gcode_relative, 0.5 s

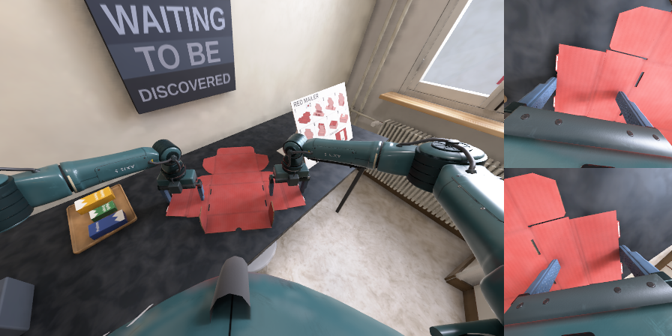R 518 -176 20, 0 -1 -100, 1 -100 1, 110. L 517 203 21, 0 1 -100, 0 -100 -1, 110. Base. Camera 112 -7 518, 74 -6 -67, -9 -100 0

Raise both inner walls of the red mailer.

T1 G91 G1 X0.1 Y8.6 Z15.7 A-2.4 B-0.1 C-0.1 S110.0
T2 G91 G1 X1.0 Y-7.9 Z16.4 A2.3 B0.0 C0.2 S110.0
